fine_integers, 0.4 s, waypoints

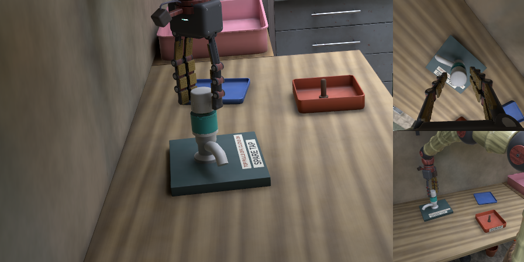R 691 462 151, 1 1 -100, 89 -45 0, 63. Camera 341 1535 559, 30 -87 -39, -95 -29 -9
69076,46236,15089,-26755,-16380,-170,6252

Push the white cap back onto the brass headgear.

68319,45695,20704,-26746,-16389,-170,6250
